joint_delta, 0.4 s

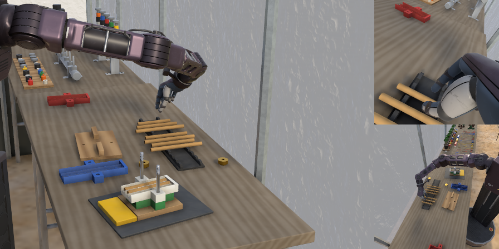R joints 53 72 -72 62 -46 61 125, 449 -406 77, -20 32 -93, 85 53 0, 9, tips 13 24 105, 13 54 106, 5 36 63, -8 33 56, -18 33 51. Torso joints 707. Base. Camera -1256 -792 676, 92 16 -35, 18 -98 2

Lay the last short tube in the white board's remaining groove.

R502432491402505504464501t500500500i501501500m500500500r500500500l500500500 B500500500
